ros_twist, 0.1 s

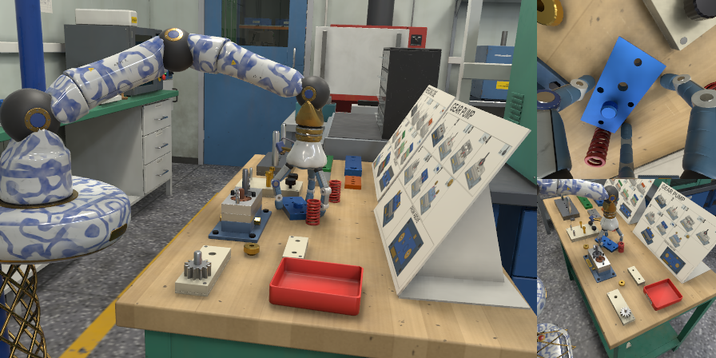R 571 251 865, -3 -2 -100, 89 46 -3, 94, tips 0 -54 146, 49 28 146, -47 27 146. Base. Camera 811 -840 1210, -28 93 -25, 96 29 4

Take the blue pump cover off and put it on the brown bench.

twist: {linear: {x: 0.000, y: 0.001, z: 0.115}, angular: {x: 0.00, y: 0.00, z: 0.00}}
gripper: {position: 0.089}
thumb: {thumb_x: 0.000, thumb_y: 0.000, thumb_z: 0.000}
index: {index_x: -0.009, index_y: -0.002, index_z: 0.000}
middle: {middle_x: 0.016, middle_y: -0.008, middle_z: 0.000}
cmd_vel: {linear: {x: 0.000, y: 0.000}, angular: {z: 0.00}}
